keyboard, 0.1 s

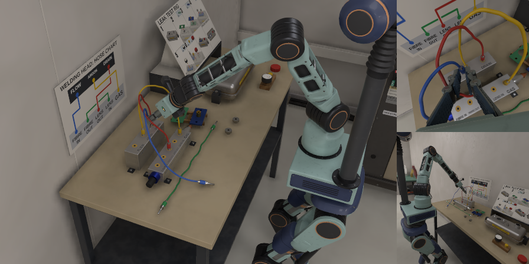R -165 1005 1317, -54 74 40, 61 2 79, 14. Base. Camera 1204, 0 63 78, 100 0 0

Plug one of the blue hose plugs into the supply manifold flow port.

> a16 f8 s11 j1 x14
